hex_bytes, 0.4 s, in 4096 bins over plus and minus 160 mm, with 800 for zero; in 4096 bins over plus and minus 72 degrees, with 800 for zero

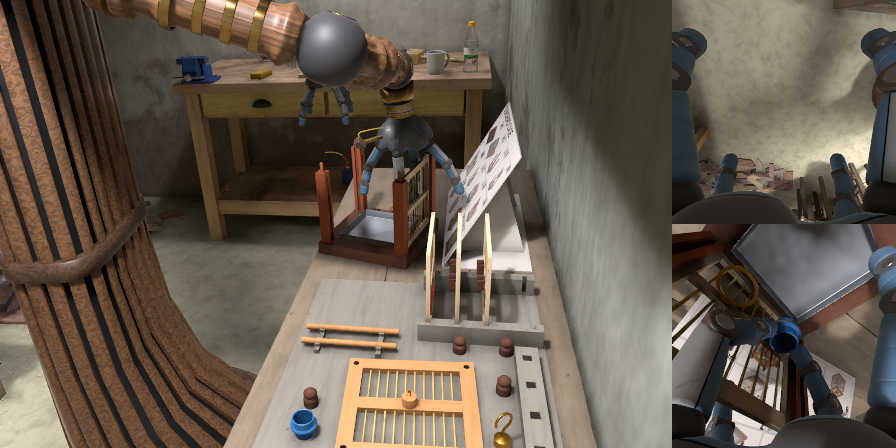R 139 538 1264, 10 99 -2, 37 -2 93, 27, tips 0 -24 178, 116 0 177, 0 23 179, -115 0 177. L -72 568 2072, 0 100 0, 62 0 -79, 195, tips 0 110 179, 110 0 179, 0 -110 179, -110 0 179. Camera 673, -3 44 90, 100 7 0

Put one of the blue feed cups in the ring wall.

7FE800810800800800D3D8007BC8088008008007FD851811800800800800800800800800800000800800800800800800800800800800800800
